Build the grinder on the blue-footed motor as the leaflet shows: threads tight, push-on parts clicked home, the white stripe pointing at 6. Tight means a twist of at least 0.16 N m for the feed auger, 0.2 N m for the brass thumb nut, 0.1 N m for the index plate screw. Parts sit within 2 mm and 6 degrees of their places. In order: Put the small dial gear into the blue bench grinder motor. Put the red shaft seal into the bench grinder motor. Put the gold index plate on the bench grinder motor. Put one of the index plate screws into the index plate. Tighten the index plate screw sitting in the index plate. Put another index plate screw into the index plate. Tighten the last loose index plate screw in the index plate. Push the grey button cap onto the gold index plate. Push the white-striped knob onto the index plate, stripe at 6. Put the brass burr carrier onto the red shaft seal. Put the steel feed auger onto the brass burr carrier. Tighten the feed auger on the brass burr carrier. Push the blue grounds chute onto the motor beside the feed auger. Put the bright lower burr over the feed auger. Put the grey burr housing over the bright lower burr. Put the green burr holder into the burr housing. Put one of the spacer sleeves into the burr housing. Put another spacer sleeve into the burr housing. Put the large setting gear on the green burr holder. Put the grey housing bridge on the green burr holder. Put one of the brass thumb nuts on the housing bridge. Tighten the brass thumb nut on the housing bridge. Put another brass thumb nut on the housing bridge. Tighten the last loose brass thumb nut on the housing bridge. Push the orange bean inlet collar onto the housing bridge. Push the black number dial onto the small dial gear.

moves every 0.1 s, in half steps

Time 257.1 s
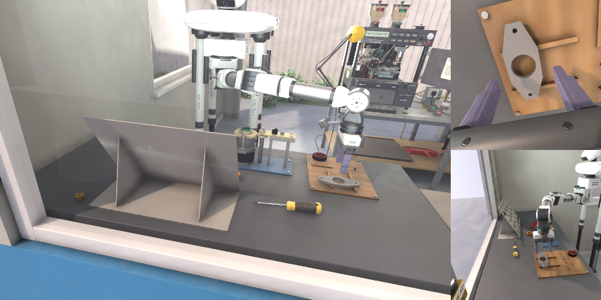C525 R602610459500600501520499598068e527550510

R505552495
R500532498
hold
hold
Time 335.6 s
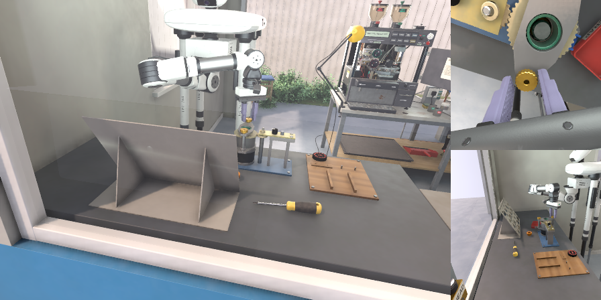C525 R525589513500600500412500453032e436545502

R500500500500378500477
R500500500498378500500e506530489
R500502500500386500500
R500502500500426500500
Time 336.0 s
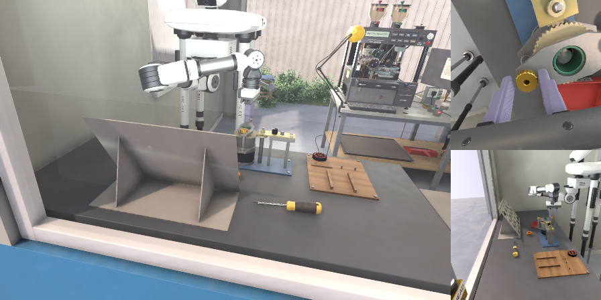C525 R525589513500600500467500405032e437550501

R500500500500470500500
hold
hold
hold
hold
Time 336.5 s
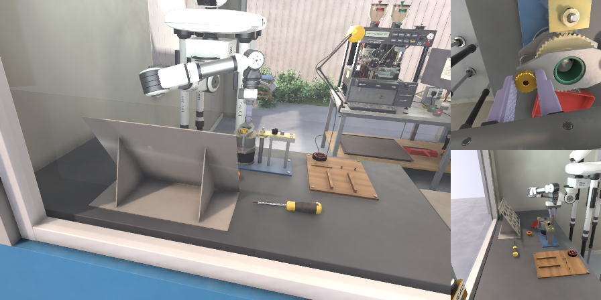C525 R525589513500600500490500401026e438551500

R500498502500550500500
R500498502500598500500
R500498502500624500500
R500498502500624500500
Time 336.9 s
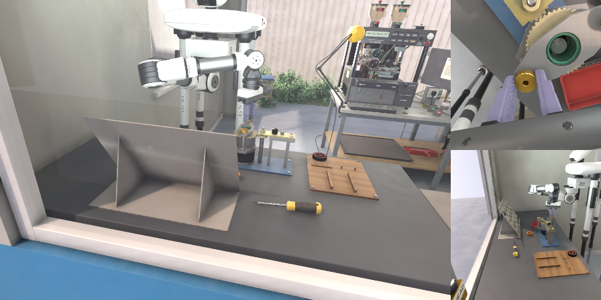C525 R525589513500600500432500427026e436545502

R500498502500626500500e490436524
R500498502500626500500
R500498502500626500500e496452521
R500498502500626500500e498476511
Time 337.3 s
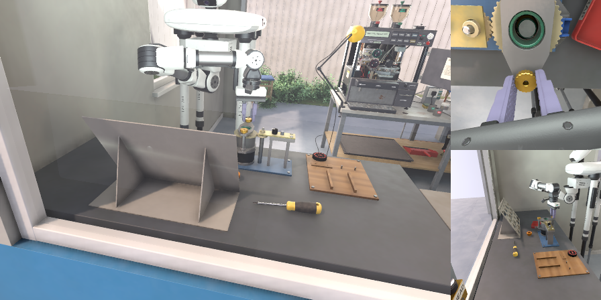C525 R525589513500600500400500507026e435534507

R502498502502624500500e500496502
R502498502502624500500e501490504
R502498502500626500500e500498500
R502498502500626500500e499510494
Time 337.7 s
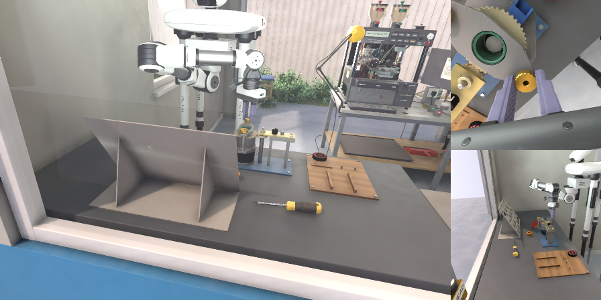C525 R525589513499600500442500581026e435532508

R502498502500624498500e500504498
R502498502500624498500e500504498
R502498502500624498500e498498502
R502498502500624498500e500502500
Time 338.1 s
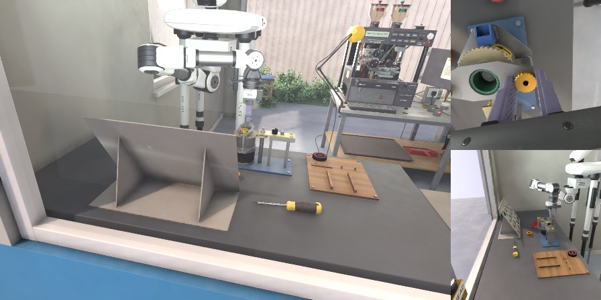C525 R525589513500600500525500597026e435533507

R502498502500624498500e500498502
R502498502500626500500e500494502
R502498502500626500500e500498500
R502498502500624500500e500502498
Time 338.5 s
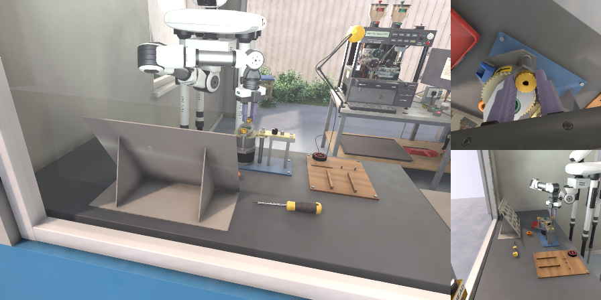C525 R525589513500600500591500542026e435533508

R502498502500624500500e500502498
R502498502500624498500e500504498
R502498502500624498500e498496502
R502498502500624498500e500500500
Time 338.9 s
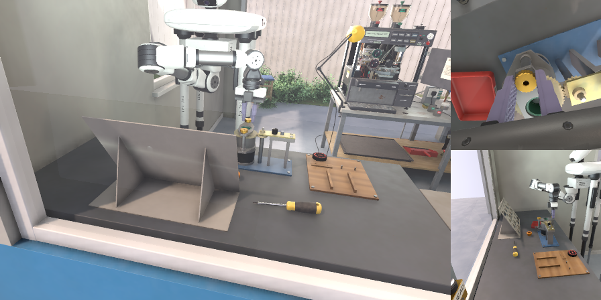C525 R525589513500600500591500458026e435533507

R502498502502626498500e499490506
R502498502502618498500
R502498502500576498500
R502498502500530500500
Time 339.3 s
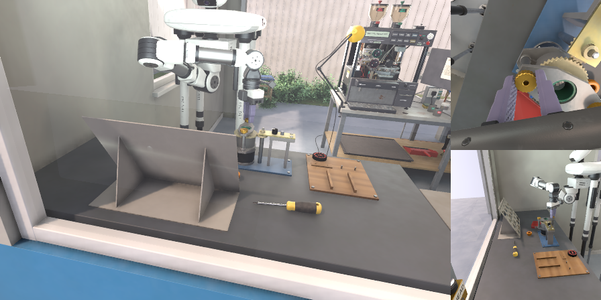C525 R525589513500600500547500411026e435528510

hold
hold
R500500500500500500500
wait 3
R502498502500486500510
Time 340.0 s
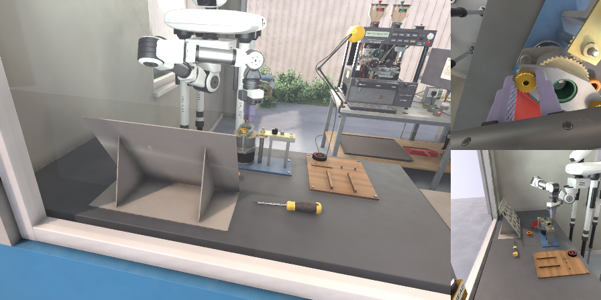C525 R525589513500600500544500410026e435527510

R502498502500470500506
R502498502500434500500
R502498502500400500500e501554473
R500498502500380500500
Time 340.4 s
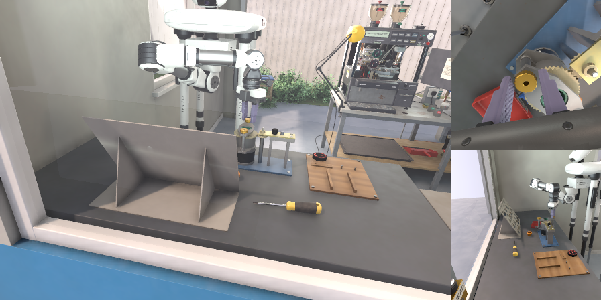C525 R525589513500600500577500436032e435533507

R500502500500378500500
R500502498500378500500e508558478
R500500500500378500500e507548482
R500500500500378500500e505520493
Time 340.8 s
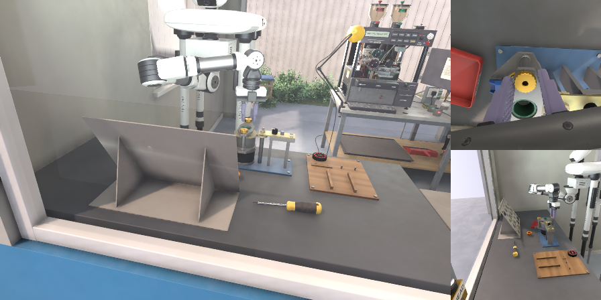C525 R525589513500600500598500517032e436545503

R500500500500378500500e502494502
R500500500500378500500e500498500
R498500500500378500500e500500500
R500500500500378500500e500506498
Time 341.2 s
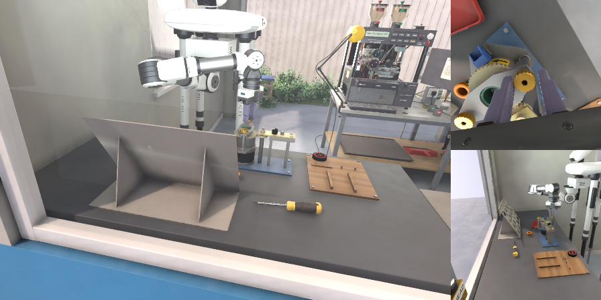C525 R525589513500600500560500580032e436545502

R500500500498378500500e496492503
R500500500500378500500e500504498
R500500500500378500500e498498500
R500500500500378500500e504508497
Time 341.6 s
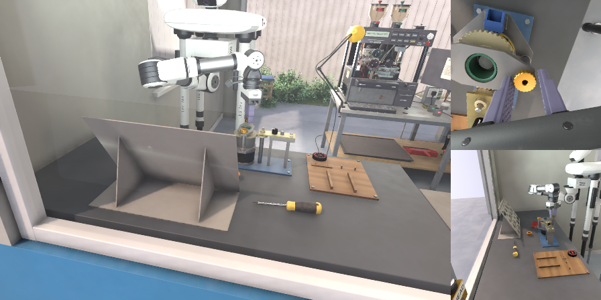C525 R525589513500600500478500598032e436545502

R500500500500378500500e500494502
R500500500500378500500e498500500
R500500500500378500500e498494502
R500500500500378500500e502506498
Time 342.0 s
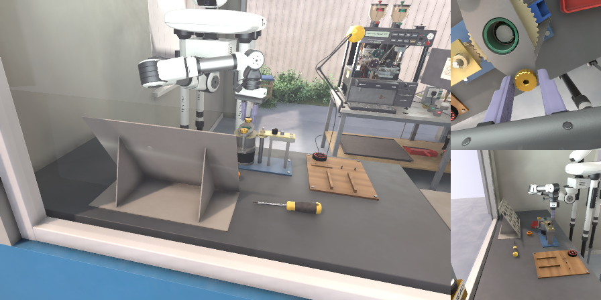C525 R525589513500600500407500537032e436545502

R500500500500378500500e500500500
R500500500500378500500e502506498
R500500500500378500500e498498500
R500500500500378500500e498494502
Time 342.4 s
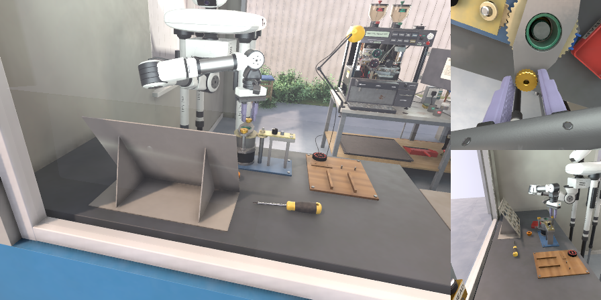C525 R525589513500600500411500454032e436545502

R500500500500378500478e498494502
R500500500500378500500
R500500500500386500500
R500500500500426500500
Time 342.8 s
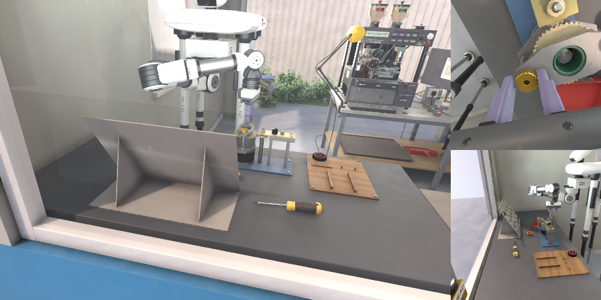C525 R525589513500600500475500403026e437549501

R500500502500470500500
hold
hold
hold
hold
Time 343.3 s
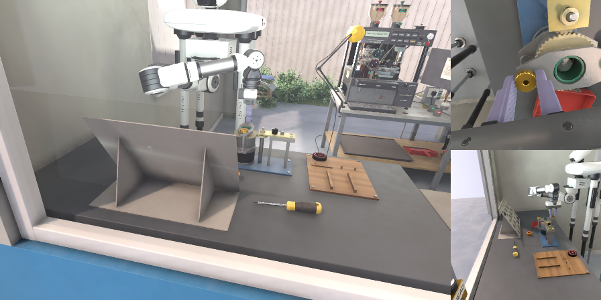C525 R525589513500600500488500401026e438550501

R500500502500548500500
R500500502500598500500
R502500502500624500500e488440521
R502500502500626500500
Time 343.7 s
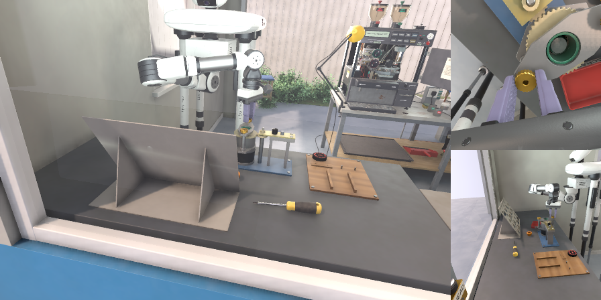C525 R525589513500600500431500428026e436543503

R502500502500626500500
R500500502500624500500
R500500502500624500500e496470513
R502500502500626500500e499486504
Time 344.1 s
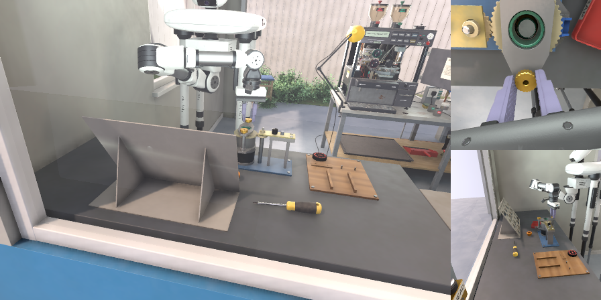C525 R525589513500600500400500507026e435533507

R502500502500626500500e500500498
R502500502500626500500e500502498
R502500502500624500500e498494502
R502500502500624498500e500500500
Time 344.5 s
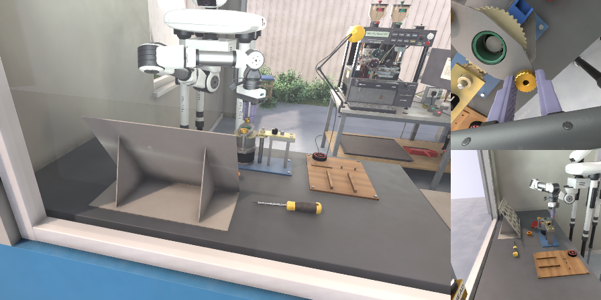C525 R525589513499600500441500581026e435533507

R502500502500626498500e498496502
R502500502500626498500e498502500
R502500502500626498500e499510496
R502500502500624498500e498502500
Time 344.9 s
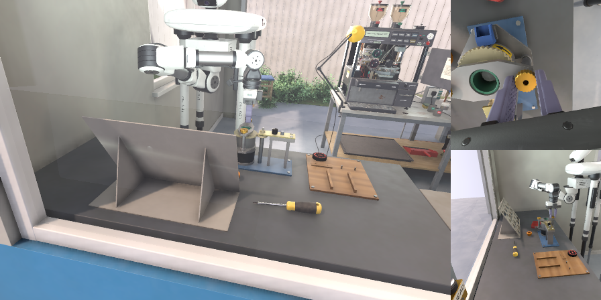C525 R525589513500600500525500597026e435533507

R502500502500624498500e500502500
R502500502500626500500e498498500
R502500502502626500500e500498500
R502500502500626500500e500500498
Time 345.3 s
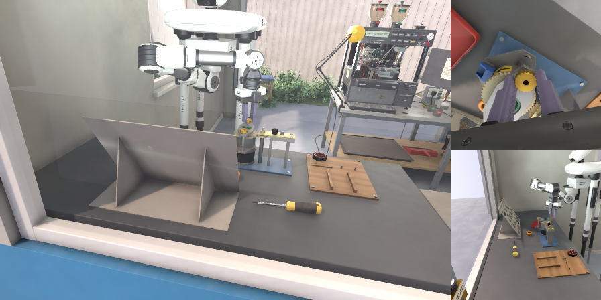C525 R525589513500600500585500552026e435533507

R502500502500624498500e498496502
R502500502500624498500e500504498
R502500502502626498500e498498502
R502500502502626498500e500502500
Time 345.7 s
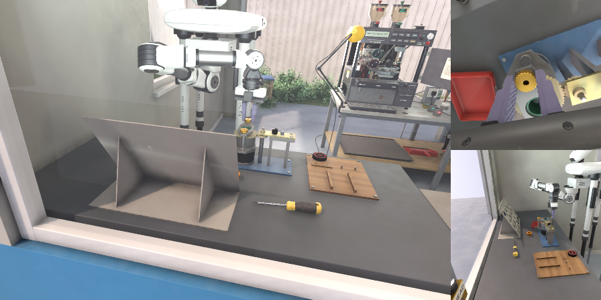C525 R525589513500600500595500467026e435532507

R502500502502624498500e498482511
R502500502500616498500
R502500502500576498500
R502500502500532500500
